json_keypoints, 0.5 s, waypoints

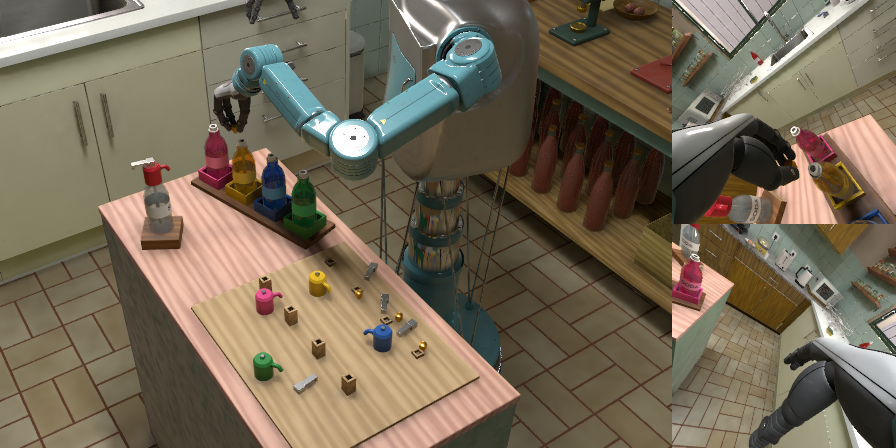R 357 -426 1124, 0 0 -100, 100 0 0, 96, tips 15 -12 123, 21 106 124, 4 106 125. L 513 38 1094, -1 0 -100, -69 72 1, 8, tips 16 -35 125, 24 -59 125, 7 -59 126. Base. Camera 609 1622 2098, -16 -76 -63, -98 20 0
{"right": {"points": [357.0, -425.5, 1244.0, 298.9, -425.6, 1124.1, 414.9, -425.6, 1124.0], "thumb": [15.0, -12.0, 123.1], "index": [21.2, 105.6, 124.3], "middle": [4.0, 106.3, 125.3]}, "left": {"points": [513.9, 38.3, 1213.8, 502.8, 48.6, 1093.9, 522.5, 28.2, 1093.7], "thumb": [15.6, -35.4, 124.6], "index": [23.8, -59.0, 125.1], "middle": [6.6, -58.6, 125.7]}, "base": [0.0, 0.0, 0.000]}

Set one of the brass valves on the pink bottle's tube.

{"right": {"points": [357.3, -425.5, 1244.9, 299.3, -425.6, 1124.9, 415.3, -425.5, 1124.9]}, "left": {"points": [558.0, -44.3, 1214.8, 550.7, -37.2, 1094.8, 564.8, -51.3, 1094.7], "thumb": [14.9, -40.6, 122.6], "index": [23.3, -57.1, 124.2], "middle": [6.4, -53.9, 123.8]}, "base": [-0.1, 0.1, 0.000]}
